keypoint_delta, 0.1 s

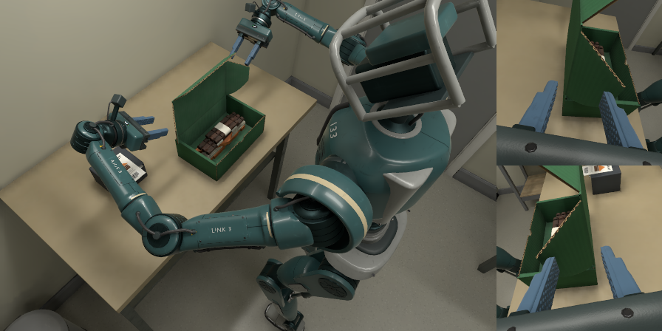R 11 760 953, -47 49 -73, -85 -3 52, 49. L -217 761 650, 58 51 63, 73 2 -69, 49. Base. Camera 973, 4 82 57, 100 -5 0

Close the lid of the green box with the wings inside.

R482500477509501496495499501 L524500519503501499491499507 B500500500
